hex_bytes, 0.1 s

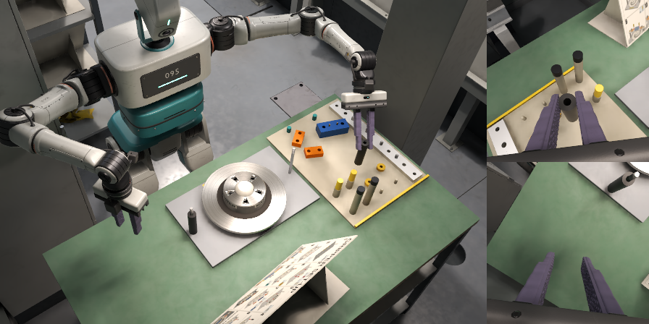R -266 1201 706, 0 100 0, 90 0 -44, 44. L 418 1223 1018, 9 76 -64, -99 1 -12, 24. Base. Camera 1414, 3 79 61, 100 -3 0

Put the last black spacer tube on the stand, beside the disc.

800800800800800800A8D81C9217937BC80284DFFF800800800
